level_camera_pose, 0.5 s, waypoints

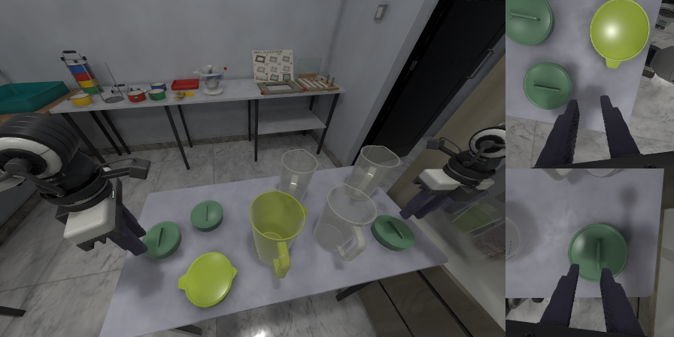R 476 442 276, -1 100 1, 100 1 2, 30. L -254 374 164, 0 100 0, 49 0 -87, 30. Base. Head 0 43. Camera 1350, 0 68 73, 100 0 0
R619610319499600501600501502030 L437593291500600500549500413030 B500500500 E500500

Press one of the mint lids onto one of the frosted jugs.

R624622320501600500598499520030 L437594291500600500549500413030 B499500500
